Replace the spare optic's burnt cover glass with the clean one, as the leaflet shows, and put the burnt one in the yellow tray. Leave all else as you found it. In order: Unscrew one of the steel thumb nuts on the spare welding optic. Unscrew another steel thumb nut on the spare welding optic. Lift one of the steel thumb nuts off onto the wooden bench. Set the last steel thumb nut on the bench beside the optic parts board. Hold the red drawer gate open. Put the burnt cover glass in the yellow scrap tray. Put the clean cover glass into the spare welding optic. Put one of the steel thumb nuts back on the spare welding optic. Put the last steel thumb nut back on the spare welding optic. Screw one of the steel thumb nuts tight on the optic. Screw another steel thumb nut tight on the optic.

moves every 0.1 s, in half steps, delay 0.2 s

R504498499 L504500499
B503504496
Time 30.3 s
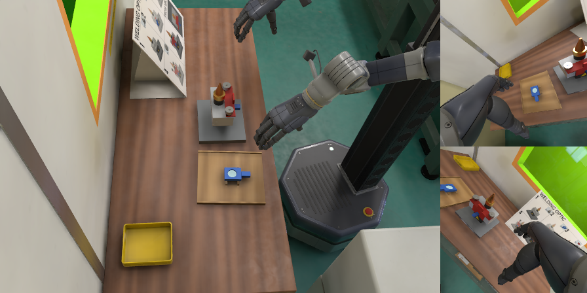C556 R539715504500600500406500465096t515488623i521606624m504606625r487607622l472604602e579706578 L550713408500600500594500535096t515512623i521394624m504394625r487393622l472396602e607712460

B510513486
B519524473
R498500488 L498502488 B527534461
B533541454
B536544451
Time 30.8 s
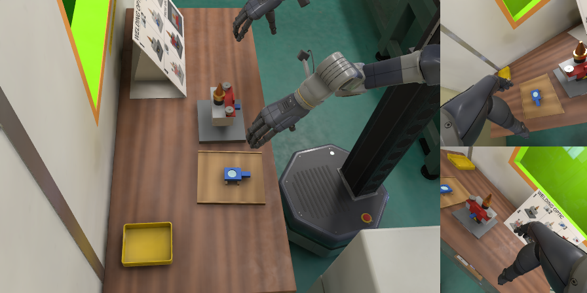C556 R538715503500600499404500471096t515488623i521606624m504606625r487607622l472604602e580706575 L543712407500600499596500529096t515512623i521394624m504394625r487393622l472396602e604713456

B535542451
B531537456
B525530465
B516520477
hold
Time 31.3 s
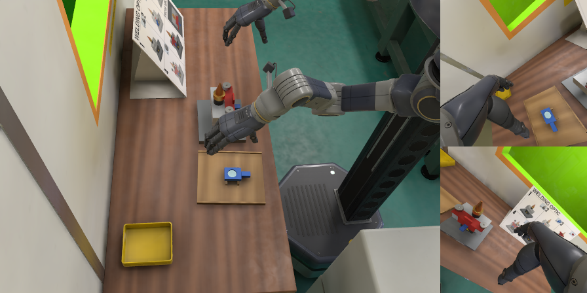C556 R530715496500600500401500488096t515488623i521606624m504606625r487607622l472604602e585706560 L518713400500600500599500512096t515512623i521394624m504394625r487393622l472396602e588712439

hold
L507496507
hold
hold
hold
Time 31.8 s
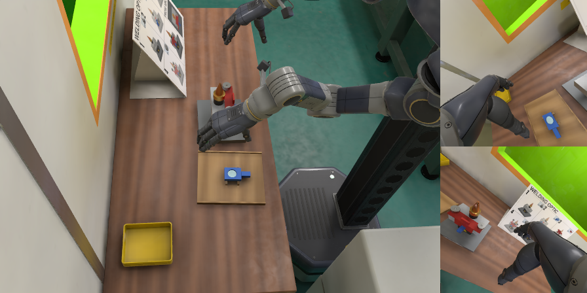C556 R530715497500600500400500491096t515488623i521606624m504606625r487607622l472604602e586706557 L515712401500600500600500509096t515512623i521394624m504394625r487393622l472396602e584712436

hold
hold
hold
hold
hold
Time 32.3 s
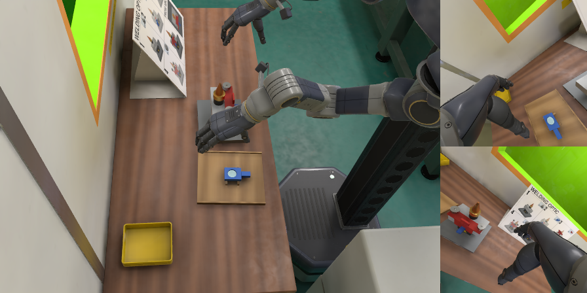C556 R529715496500600500400500491096t515488623i521606624m504606625r487607622l472604602e586706557 L514713400500600500600500509096t515512623i521394624m504394625r487393622l472396602e584712436

Lr500502500
Li501500500m501500500r500520501l501508504
Li502500500r501551487l503537506
Li502500500m502500500r502562457l507561486
Lr502541448l506552460
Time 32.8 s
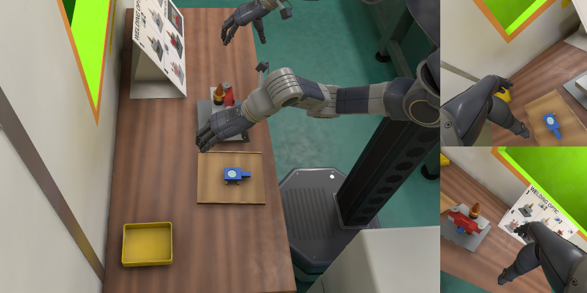C556 R529715496500600500400500491096t515488623i521606624m504606625r487607622l472604602e586706557 L514713400500600500600500509096t515512623i522395624m505394625r488407623l472401605e584712436

Ll504525456
Ll501504474
hold
Lr500500498
Rr500499500 Lr500500498l500500498
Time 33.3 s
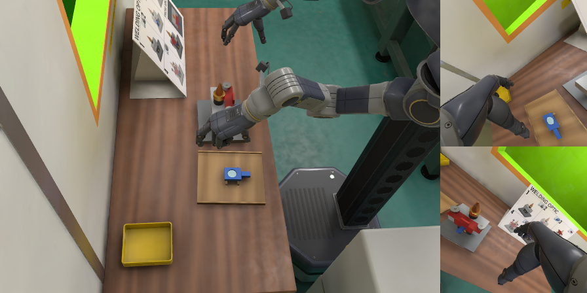C556 R529715496500600500400500491096t515488623i521606624m504606625r487607622l472604602e586706557 L515713400500600500600500509096t515512623i523394624m506394625r490460569l479462564e584712436

Ri501500500m501500500r500480501l501492504
Ri502500500m502500500r501448487l503463506 Lr500500498l500500498
Ri502500500r502438457l507439486
Rr502460447l506448460
Rl504475456 Ll500499499
Rr501499488 Lr500499500
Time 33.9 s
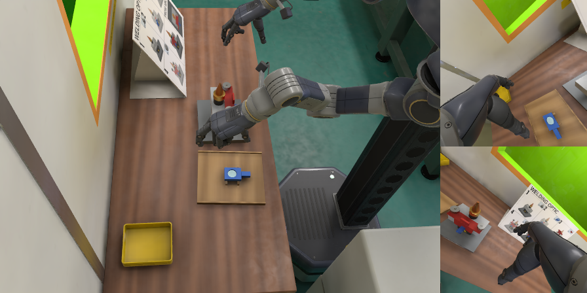C556 R529715496500600500400500491096t515488623i523605624m506606625r489544593l477551599e586706557 L515713400500600500600500509096t515512623i523394624m506394625r490460566l479462560e584712436

Rr500500498
Rt500504501i500493501m500496500r500500497l500501495 L502500500t500496501i500507501m500504500
R499502494498500500500t500512501i500485501m500488500 L503502506502500500500t500488501i500515501m500512500
R496504488496500501500i501486501m500488500 L506506515506500501500i501514501m500512500
R496506484492500499500t500513500i501489500m500488500 L507510525508500501500t500487500i501511500m500512500
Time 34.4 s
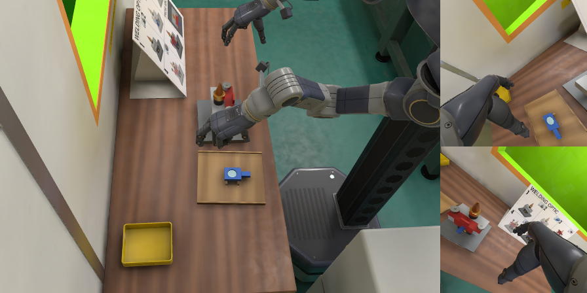C556 R529715496500600500400500491096t515490624i523600625m506604625r490540567l478539561e586706557 L514713401500600500600500509096t515510624i523400625m506396625r490460566l478461560e584712436

R495510480490500499500t500512500i500489500m500488500 L506512531510500501500t500488500i500511500m500512500
R493512479488500500500t500513500i500489500m500488500 L507514537512500502500t500487500i500511500m500512500
R491512475488500500500t500513500i500489500m501488500 L508516543514500502500t500487500i500511500m500512500
R488514471486500500500t500511500i500488500m501488500 L508518545514500502500t500489500i500512500m500512500
R488516469484500498500t500510500i500494500m500489500 L508518545514500502500t500490500i500506500m500511500
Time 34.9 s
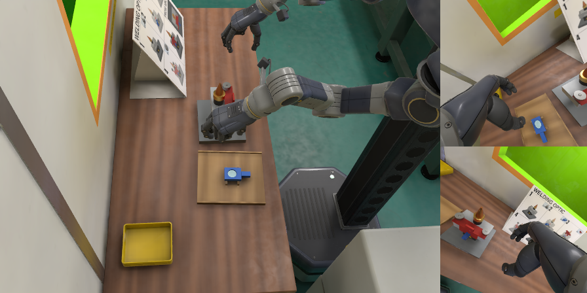C556 R527718491501600491400500491056t515511624i524580626m506583625r490540566l478539560e587709555 L516716410499600509600500509056t515489624i524420626m506417625r490460566l478461560e588715438

R488516469484500498500t500503500i500495500m500495500 L510518547516500500500t500497500i500505500m500505500
R488516469486500500500t500502500m500496500 L508518547516500500500t500498500m500504500e530506514
R488516469486500500500t500499500m500499500 L508520547516500502500t500501500m500501500e532506514
R488516471484500500500t500509499i499495499m500494499r500500499l501500499 L508520547516500502500t500491499i499505499m500505499r500500499l501500499
R488516471484500500500t500503500i500500499m500499500r501500500l501500500 L508518547514500502500t500497500i500500499m500501500r500501500l501500500
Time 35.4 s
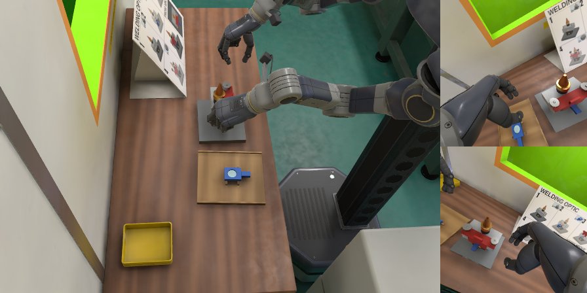C556 R523723483503597477400500491035t515521624i524570626m507571625r490540566l478539560e588715550 L517721424498597524600500509035t515479624i524430626m506429625r490460566l478461560e597718441

R488516471484500500500t500508499i500497499m500496499r500500499l500500499 L508518547514500502500t500492499i500503499m500504499r500500499l500500499
R490516471486500500500t500498500i500503500m500502500r500500501l500500501 L508518545514500502500t500502500i500497500m500498500r500500501l500500501
R490514473488500500500e503508490 L508518543514500500500
R493510479490500499500i500502501 L509516535512500500500i500498501
R496508482492500499500 L506512529510500501500
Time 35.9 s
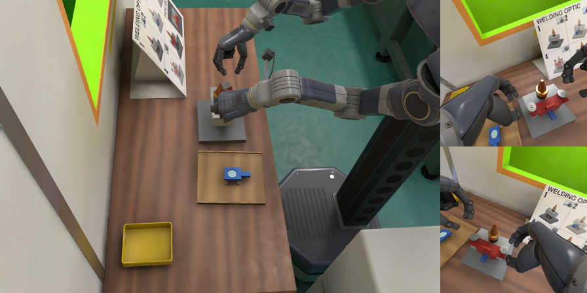C556 R519728475504593463400500490027t515526624i523568625m506568625r490540566l479539560e591720545 L519727438497593537600500509027t515474624i523432625m506432625r490460566l479461560e606721443

R496506486492502499500 L505508522508500501500
R497504490r500500499 L504506516
R499502494498500500500 L505502507502500502500
hold
hold
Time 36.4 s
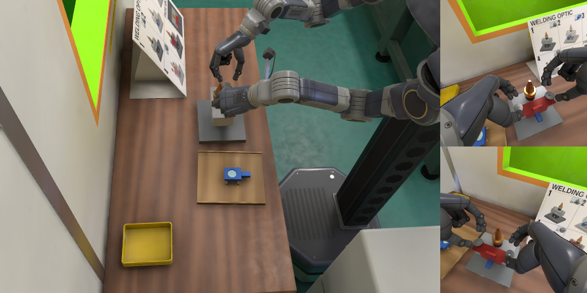C556 R517730471504590457400500491031t515524624i524570626m506570625r490540566l479539560e592722543 L520730445496590543600500509031t515476624i524430626m506430625r490460566l479461560e612723442

hold
hold
R504498498
R505496495 L503498496
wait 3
R502508500 L502508500
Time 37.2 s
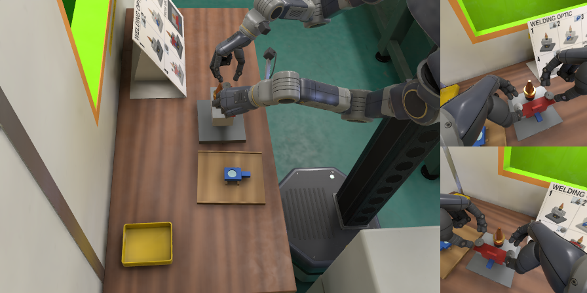C556 R517729470504590456400500491031t515524624i524570626m506570625r490540566l479539560e591722543 L520729445496590544600500509031t515476624i524430626m506430625r490460566l479461560e612723442

R500520500 L502518500
R500528502 L502528500500498500500
R500530502500500502500 L502532502e513506494
R502530500 L502530500
R502524502 L501524496
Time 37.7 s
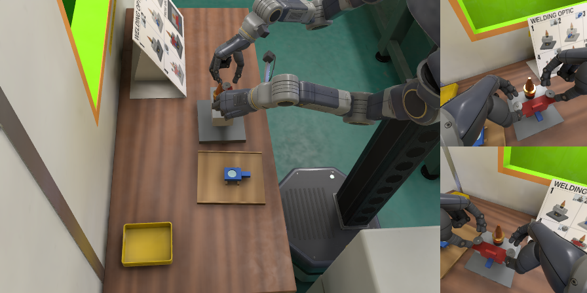C556 R517733471504590457400500491031t515524624i524570626m506570625r490540566l479539560e594723542 L520733445496590544600500510031t515476624i524430626m506430625r490460566l479461560e614724441

R502514514 L504514481
R502504530 L504504467
R519500534e530500510 L489498463
R533498520 L475498477
R528498468 L476498531
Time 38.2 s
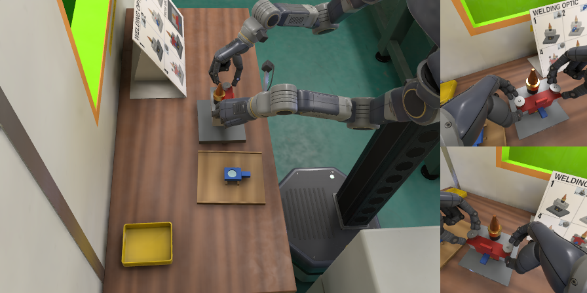C556 R517739475504590457400500491031t515524624i524570626m506570625r490540566l479539560e600726541 L520739442496590543600500510031t515476624i524430626m506430625r490460566l479461560e616726438

R512498420 L492498578500500500500
R481500420 L533498566
R454502460i501493499 L563502534t514493502e562520484
R452498534i500499500m500497500 L553502461e539524471
R484496579i500501500 L522498419t501499500m500502500e495516474
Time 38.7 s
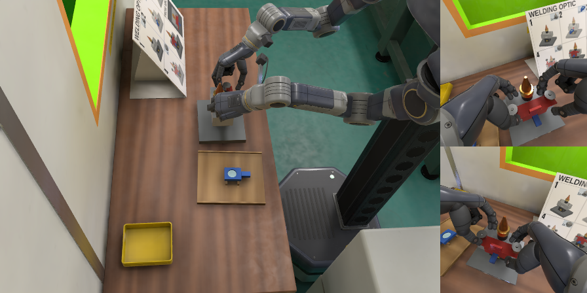C556 R519739467504590457400500491033t515524624i524571626m506572625r490540566l479539560e597727538 L518738450496590544600500509035t511480624i523430626m506430625r490460566l479461560e616725440

R526496573t495504500e559508519 L478500426t499500500m499512498e453494498
R560496524t495508499e566518495 L448500471i498510498e436476520
R553498455t499502500e525518477 L454498536m500501500e462474531
R521498415e470508474 L484498579i500500499
R481500420e434490488 L529498567i500499500
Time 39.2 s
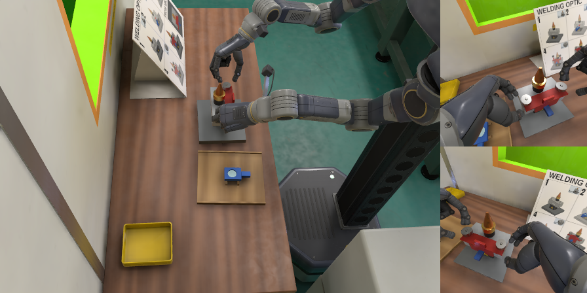C556 R519739478503590456400499491031t515524624i523569625m506570625r490540566l479539560e604727541 L518739439496590544600500510031t515476625i524430626m506431625r490460566l479461560e613726438

R454502458i501492499e432478503 L560502530t513493500
R454498532i500498500e474480519 L553500459t504496500i500500501
R484496579e526492527 L524498418t500499500
R526496573i500501500e558512515 L478500426m498512497
R560496524t496508499e565524491 L448500471i497511498
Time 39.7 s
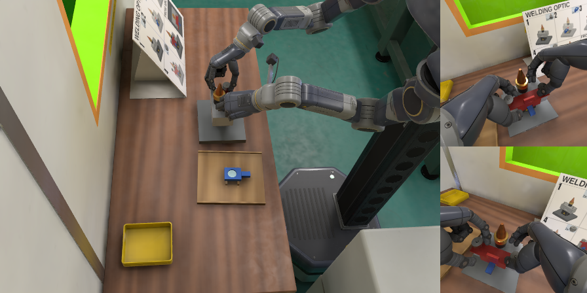C556 R514739469505590456401500490034t519520625i524569625m506570626r490540566l479539560e593724540 L524738447495590544600501509036t516476624i524430625m508420628r490460566l479461560e621728437

R553498457t499502500e525520475 L452498536i499503500m500501500
R521500415e472508473 L482498579m500499500
R483502419e436490488 L529498567i501499500
R452502460i501493499e430476505 L560500528t510492500
R454496532i500498500e475480521 L553500459
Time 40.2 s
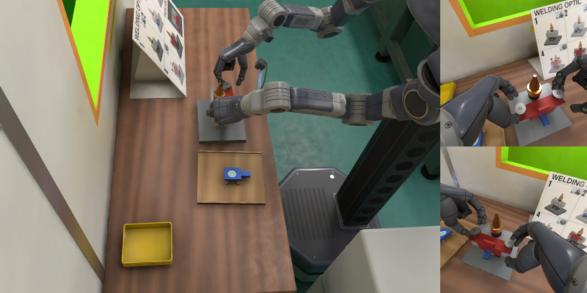C556 R520738471502590457400499493036t515524625i523576626m505573626r490540566l479539560e601728538 L516738446497590543600499510038t506483624i523431626m506431625r490460566l479461560e613724441

R486496578e526494527 L521500417t501499500m500501500
R528498573e558512513 L478502426m499511498
R559498523t496508498i500501500e565522489 L448498472i497510499m500506499
R553498455t500502499e525520473 L452496536m500501500
R521498415e472508473 L482498577i500501500
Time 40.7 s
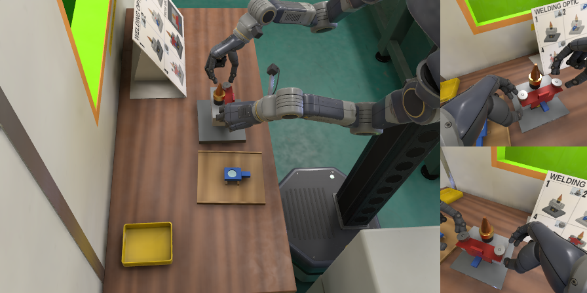C556 R515739478504590456400500491032t515522625i524569625m506570625r490540566l479539560e600726541 L522739439496590544600500510032t516476625i525428626m506429626r490460566l479461560e617728436

R483500419i501497500e434488490 L529500567m500499500
R452502460i500492499e430476507 L560500528t510492500i500499500
R454498534i500498499e475480521 L553498461
R486496578e524494527 L521498417t500499500
R528496573 L478502426t499500500m498512497
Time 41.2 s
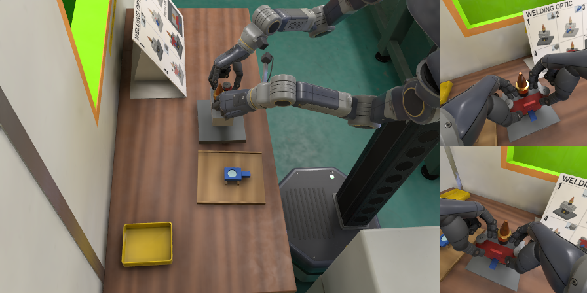C556 R515739466504590457400500491031t515524624i524569625m506570626r490540566l479539560e594726538 L522738450496590544600500510032t515477625i524430625m506429626r490460566l479461560e620727438

R560496524t495508499i500501501 L448500471i497511499
R553498455t499502500 L452496536i499503500m500501500
R521500415 L482498579
R481502420 L529500567
R452502460i500492499e431472511 L560502528t511492500m500499500e562520482
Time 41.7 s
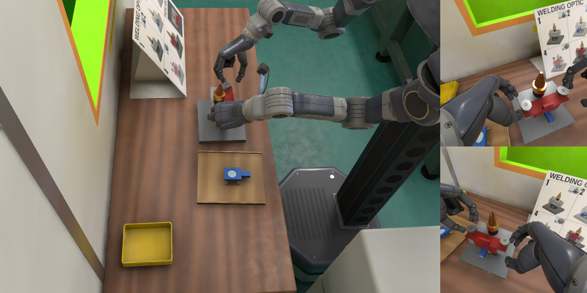C556 R520738476502590457400499492032t514524624i523573626m506570625r490540566l479539560e604729538 L516738442496590543600499510031t512477624i523431626m506431625r490460566l479461560e612725439

R456496534i500498499e473476526 L553498459i501500500
R486496578e524492527 L524498418t501499500
R527496571i500501500e558512511 L478500426t499500500m498511497
R561496522t496508499e565524488 L447500469i497511498m499506498
R553498455t499502500e525520473 L452498536i499503499m500501500
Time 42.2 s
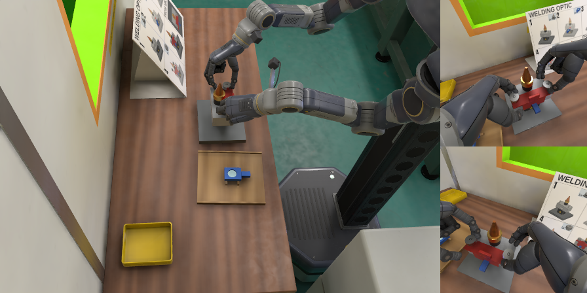C556 R513739475504590457400500491037t518517625i524569625m506570625r490540566l479539560e596725540 L524738443495590544600500509038t516476624i526421627m507425626r490460566l479461560e620729435

R519500415e473506475 L482498579
R481502420e436488492 L529498567i500499500
R455502462i501493499e431476509 L560502528t511492500
R456496534i500499500 L553500459t503497500
R486496576 L523498416
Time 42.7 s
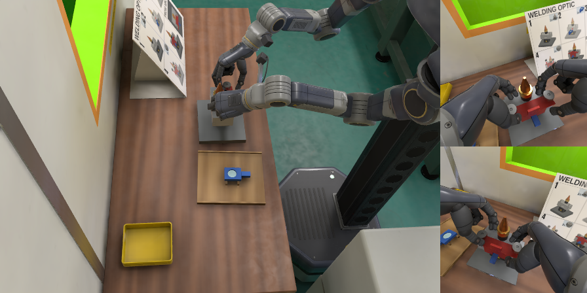C556 R519738467504590457400500491032t514524625i523571625m506572626r490540566l479539560e598728536 L518738450496590543600499510034t512479624i523430625m506430625r490460566l479461560e616725440

R525496571 L478500426t499500500m498511497
R561498522t496508499 L446500471i498511499
R555498455t500502500e527518476 L452498536i500503500m500501500
R521498415e471502482 L482498579
R481500420t501499500e435486496 L529498567i500499500
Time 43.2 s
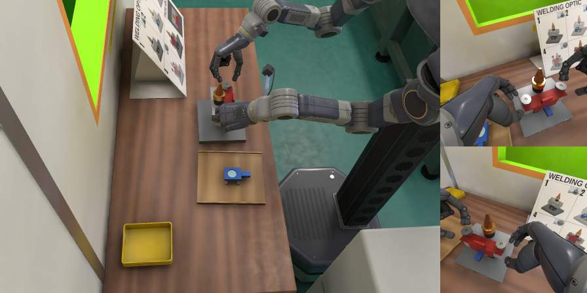C556 R519738478503590456400499491031t514524625i523570625m506570625r490540566l479539560e604729538 L518738439496590544600500510031t515476624i524430625m506431625r490460566l479461560e613727436

R452502460i501492499e431476509 L560500528t510492500
R456498534i500498500e475482521 L553500461
R486496578e523496525 L523498416t501499500
R527496571t495504499i500501500e558512509 L480502426m498511497
R561498522t495509499e567524485 L448500471i497511498
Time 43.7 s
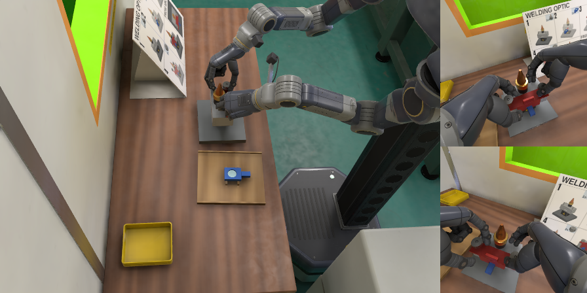C556 R514738469505590456401500490035t520520625i524569625m506570626r490540566l479539560e594726538 L523738448495590544600501509036t516476624i524430625m508420628r490460566l479461560e620729435

R553498455t499502500e527520472 L450498537i499503500m500501500
R521498415e473506477 L482498579m500499500
R483500419e437488494 L529498567
R455502462i500493499e431476509 L560498528t510492500
R456498534i500499500e475480521 L553498459t502497500i501500500
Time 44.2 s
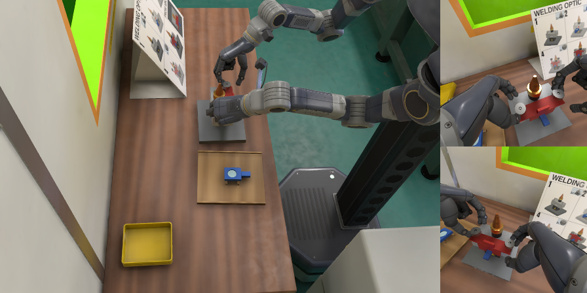C556 R520738471502590457400499493036t514524625i523575626m505573626r490540566l479539560e602729536 L516738446497590543600499510038t507484624i523431625m506431625r490460566l479461560e613725439

R483496573e519492524 L526498420
R508496549t496504499e532506510 L493500446m499511498
R529496494t496509498 L473500497i497512498m500507499
R527500476t499503499 L478498517i498507498m500501500
Rt500501500 Li499503499
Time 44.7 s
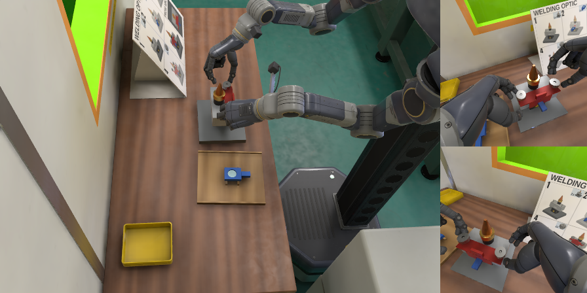C556 R514738476504590456400500491033t515522625i524570625m506570625r490540566l479539560e598726539 L523738441496590544600500510034t515476624i525426626m506429625r490460566l479461560e618729434

R504498498t500499500 Li500499500
Li501498501
R506498501 L499500494
R519498520 L487500477
R532498528 L474498471
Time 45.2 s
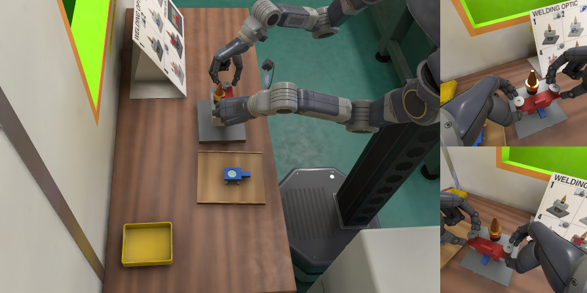C556 R517738473504590457400500491031t515524624i524570625m506570625r490540566l479539560e599728538 L520738443496590544600500510031t515476624i523431625m506430625r490460566l479461560e616727436

R529498478 L478498519e481484521
R514500424 L495498573e510486527
R482502424i501494499 L533498568
R451502466i500493499 L563500534t514494501
R451498539i500499500e471476526 L552500463t505496500
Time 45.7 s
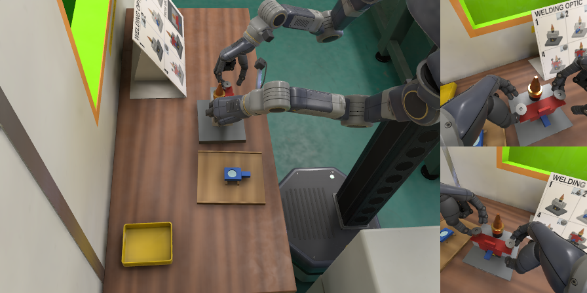C556 R520737471502590457400499492037t515524624i524575626m505575626r490540566l479539560e602730535 L516738445496590543599499510037t503482623i524430625m506430625r490460566l479461560e612725440

R482496577e520490530 L522500419t501499500
R525498569e558512511 L478502426t499500500m498512497
R563498520t498506500i500501500e566526483 L447500469i497510499m499507499
R555498455t500502500e529520472 L454496534m500501500
R521498417e475506477 L484498579i500501500
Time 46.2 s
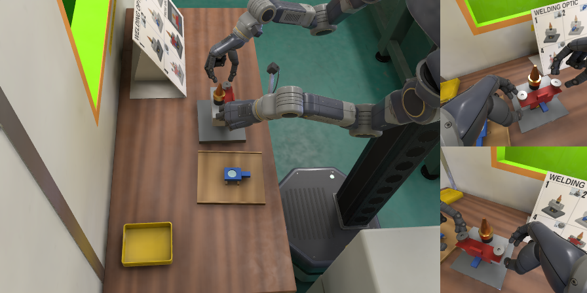C556 R515738478504590456400500491032t515522624i524569625m506570625r490540566l479539560e600727539 L522738439496590544600500510033t516476624i525428626m506429625r490460566l479461560e617729434

R482502424e435486496 L529500569
R451504464i500493499 L560500530t510492500
R452498536i500498500 L553498461t502497500
R482496575 L524498420
R510498549i500501500 L493502446m499511497
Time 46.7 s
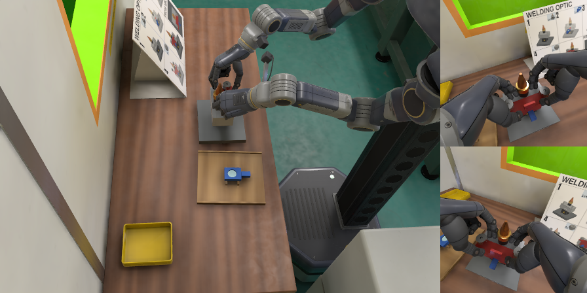C556 R515738467504590457400500491030t515524624i524569625m506570626r490540566l479539560e594727536 L522738450496590544600500510032t515477625i524431626m506429626r490460566l479461560e619728437

R531498490t497507499e519510493 L474502501500502498500e469482526
R528500470508508499500e499506490 L477498521496516501500i499505499m500501500
R514500480516518500500e480500488 L489498511492528501500i499502500
R506500483520520499500e472496489 L497500504490532501500i500499500
R504500485516518500500t501500500e470494490 L499500504490534503500
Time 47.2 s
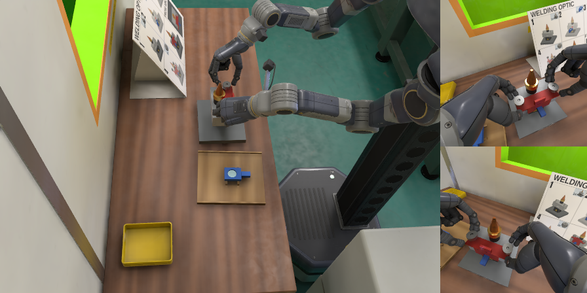C556 R517738473503591458400500493031t515524624i524570625m506570625r490540566l479539560e598728537 L520738443498590543600500505030t515476625i524431625m506431625r490460566l479461560e614727436

R503500492510512501500 L501500506492536503500
L501498506492534501500
L501498506492532501500
L501500504492526501500
L500500502496516501500
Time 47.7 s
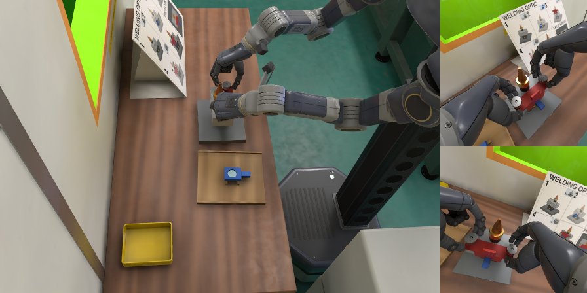C556 R517738471498595469400500507031t515524624i524570625m506570625r490540566l479539560e593727535 L519738445509594533596501473031t515476625i524430626m506431625r490460566l479461560e606725436

hold
hold
hold
Rt500504500i500492500m500495500 Lt500494500i500506500m500505500
Ri500491500
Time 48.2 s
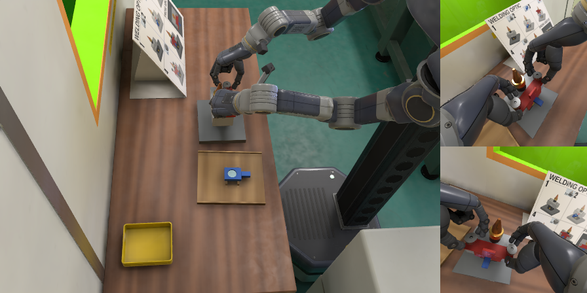C556 R517738471498595469400500506031t515524624i524570625m506570625r490540566l479539560e593727535 L519738446513595529592500460031t515476625i524430626m506431625r490460566l479461560e602724436

Rt500504500i500495500m500495500 Lt500494500i500506500m500505500
Rt500504500i500497500m500494500 Lt500495500i500505500m500505500
R502498498500496500500t500502500m500499500l500500499 L504498499500496500500t500496498i500502499m500502499r500500499l500500499
R502498498500492500500t500507498i499495499m500497498r500500498l500500498 L504498499500492500500t500490497i499504498m500504498r500500497l500500498
R502498500500486502500t501513496i498493498m500495497r500500497l501500497 L504500498500486500500t501485495i499506498m500506497l501500497
